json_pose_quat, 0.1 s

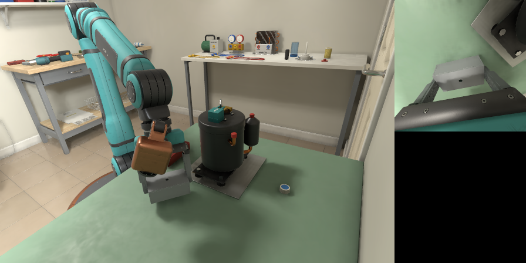R 381 -317 56, 15 -25 -96, 87 50 0, 95. Camera 572 -703 407, -24 86 -46, 97 23 -7
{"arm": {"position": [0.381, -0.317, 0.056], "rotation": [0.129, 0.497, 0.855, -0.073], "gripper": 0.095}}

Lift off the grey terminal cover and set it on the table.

{"arm": {"position": [0.380, -0.317, 0.032], "rotation": [0.128, 0.500, 0.853, -0.075], "gripper": 0.090}}
